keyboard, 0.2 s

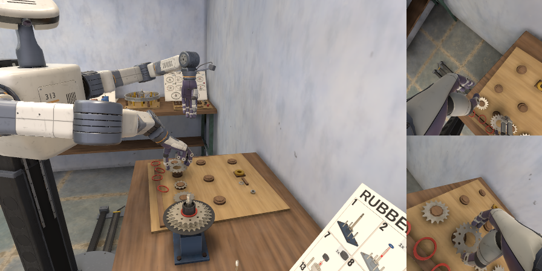R -104 459 856, 2 100 -2, 88 0 47, 65, tips 15 8 125, 23 86 125, 6 89 125, -11 42 56, -22 42 52. L -48 287 1050, -2 74 -68, -3 -68 -73, 31, tips 24 -57 117, 21 -103 125, 4 -103 125, -12 -104 122, -28 -102 103. Base. Camera 526, 0 36 93, 100 0 0

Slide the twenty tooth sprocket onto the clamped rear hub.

R> d6 r18 s31 e1 x15 L> x1
